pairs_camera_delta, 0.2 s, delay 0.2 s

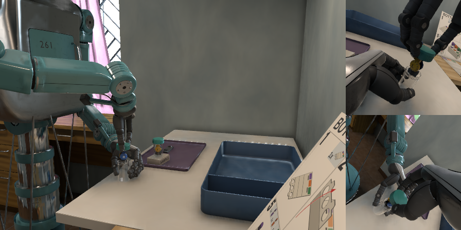R -143 86 780, -1 98 18, 3 -18 98, 28, tips 15 24 124, 24 67 125, 6 66 125. L -145 169 796, -4 61 -79, -100 -1 4, 25, tips 15 -26 124, 22 -66 126, 4 -67 125. Base. Camera 326, 0 -99 -17

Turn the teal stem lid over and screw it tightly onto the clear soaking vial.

R: position x=+0 y=+29 z=+5 rotation rx=+0.1 ry=+0.0 rz=+0.1 grip=-15 thumb thumb_x=+4 thumb_y=+32 thumb_z=-11 index index_x=-3 index_y=-17 index_z=-6 middle middle_x=+0 middle_y=-16 middle_z=-6 | L: position x=+0 y=+1 z=+1 rotation rx=+0.1 ry=+0.0 rz=+0.1 grip=-15 thumb thumb_x=+4 thumb_y=-33 thumb_z=-13 index index_x=-1 index_y=+23 index_z=-8 middle middle_x=+0 middle_y=+12 middle_z=-4
